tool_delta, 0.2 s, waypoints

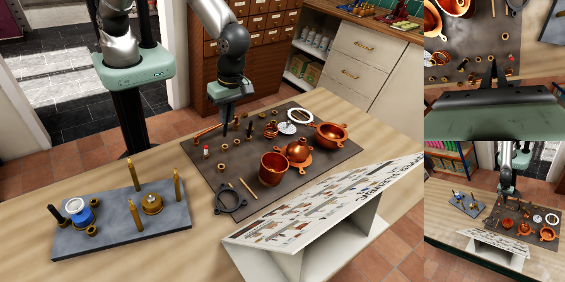R 57 429 547, 0 100 0, -87 0 -49, 11. Base. Camera 588, 2 69 72, 100 -4 0

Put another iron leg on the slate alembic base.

R511551500500499503489 B500500500
